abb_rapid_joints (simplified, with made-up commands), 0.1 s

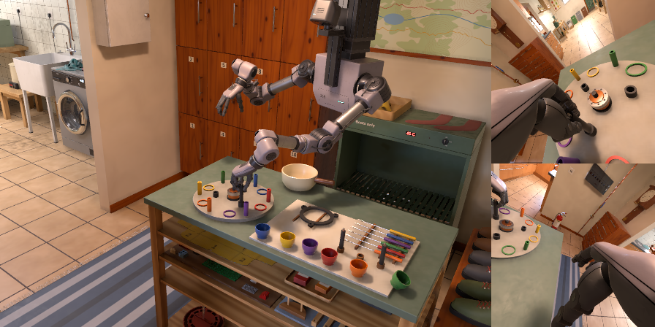R joints 28 51 121 -129 101 -156, 459 -313 292, 0 0 -100, 100 0 0, 96, tips 15 -12 123, 26 105 124, 5 106 125, -16 106 122, -40 102 103. L joints 48 -8 58 22 -80 -44, 685 112 109, -1 -2 -100, -64 77 -1, 8, tips 15 -35 124, 21 -58 125, 5 -57 125, -12 -43 56, -28 -41 51. Torso joints 731. Base. Camera 1601 1411 931, -53 -74 -41, -82 57 3
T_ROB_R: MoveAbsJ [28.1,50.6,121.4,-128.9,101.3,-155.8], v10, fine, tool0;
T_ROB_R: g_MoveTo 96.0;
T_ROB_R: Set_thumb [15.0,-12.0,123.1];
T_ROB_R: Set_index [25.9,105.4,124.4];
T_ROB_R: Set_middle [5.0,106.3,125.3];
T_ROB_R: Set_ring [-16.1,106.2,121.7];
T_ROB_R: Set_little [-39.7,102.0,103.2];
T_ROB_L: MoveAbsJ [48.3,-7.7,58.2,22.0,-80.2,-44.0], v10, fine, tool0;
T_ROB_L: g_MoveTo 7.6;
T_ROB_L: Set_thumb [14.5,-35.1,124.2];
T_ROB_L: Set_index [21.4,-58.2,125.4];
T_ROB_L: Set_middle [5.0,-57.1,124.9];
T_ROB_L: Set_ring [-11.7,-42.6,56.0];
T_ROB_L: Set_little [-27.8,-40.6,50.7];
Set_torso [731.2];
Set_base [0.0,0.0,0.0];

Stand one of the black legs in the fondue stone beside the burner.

T_ROB_L: MoveAbsJ [48.2,-7.7,57.6,22.0,-79.6,-44.3], v30, fine, tool0;
T_ROB_L: g_MoveTo 0.0;
T_ROB_L: Set_thumb [16.9,-50.1,119.2];
T_ROB_L: Set_index [20.4,-47.8,121.5];
T_ROB_L: Set_middle [5.0,-51.0,122.0];
T_ROB_L: Set_ring [-11.5,-41.9,56.7];
T_ROB_L: Set_little [-27.6,-40.3,50.7];
Set_base [0.0,-0.1,0.0];
